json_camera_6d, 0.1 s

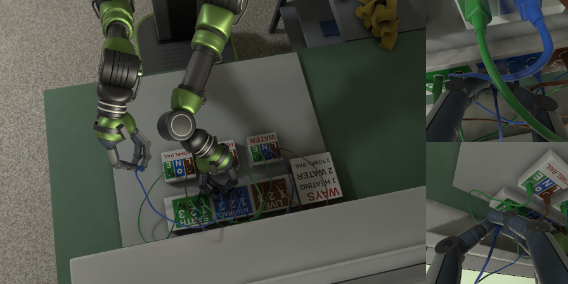R -184 53 841, 28 74 62, 67 -61 42, 0, tips 0 -8 145, 12 -3 142, -12 11 146. L 21 130 925, 16 78 61, 98 -8 -16, 0, tips 0 4 142, 12 5 141, -12 -14 147. Base. Camera 992, 4 -28 -96
{"right": {"position": [-0.184, 0.053, 0.841], "rotation": [-0.686, -0.298, 0.664, 0.673, -0.607, 0.423], "gripper": 0.000, "thumb": [0.000, -0.008, 0.145], "index": [0.012, -0.003, 0.142], "middle": [-0.012, 0.011, 0.146]}, "left": {"position": [0.021, 0.130, 0.925], "rotation": [0.070, -0.622, 0.780, 0.984, -0.085, -0.156], "gripper": 0.000, "thumb": [0.000, 0.004, 0.142], "index": [0.012, 0.005, 0.141], "middle": [-0.012, -0.014, 0.147]}, "base": [0.000, 0.000, 0.000]}

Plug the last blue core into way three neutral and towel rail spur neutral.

{"right": {"position": [-0.184, 0.054, 0.841], "rotation": [-0.686, -0.299, 0.663, 0.673, -0.607, 0.423], "gripper": 0.000, "thumb": [0.000, 0.003, 0.140], "index": [0.012, -0.006, 0.140], "middle": [-0.012, -0.011, 0.135]}, "left": {"position": [0.023, 0.134, 0.939], "rotation": [0.069, -0.626, 0.777, 0.984, -0.086, -0.157], "gripper": 0.000, "thumb": [0.000, -0.026, 0.119], "index": [0.012, 0.021, 0.130], "middle": [-0.012, 0.022, 0.128]}, "base": [0.000, 0.000, 0.000]}
